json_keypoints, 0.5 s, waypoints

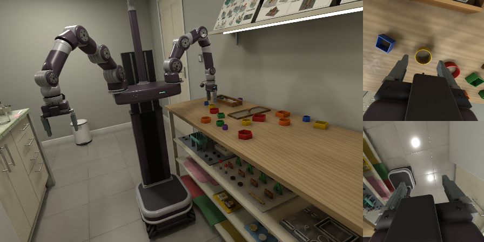R 425 -470 189, 0 0 -100, 0 -100 0, 94. L 7 499 68, 0 1 -100, 100 4 0, 76. Base. Camera 1401 -272 478, -89 32 -33, 37 92 -10
{"right": {"points": [425.4, -470.3, 309.3, 425.2, -413.4, 189.3, 425.2, -527.4, 189.4]}, "left": {"points": [7.4, 497.8, 188.4, 55.2, 500.5, 68.3, -41.0, 496.9, 68.5]}, "base": [0.0, 0.0, 0.000]}

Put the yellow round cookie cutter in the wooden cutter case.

{"right": {"points": [425.1, -470.2, 309.5, 424.9, -413.1, 189.6, 424.9, -527.1, 189.5]}, "left": {"points": [8.2, 497.4, 187.8, 56.7, 498.8, 67.9, -39.5, 495.1, 67.6]}, "base": [0.0, 0.1, 0.000]}
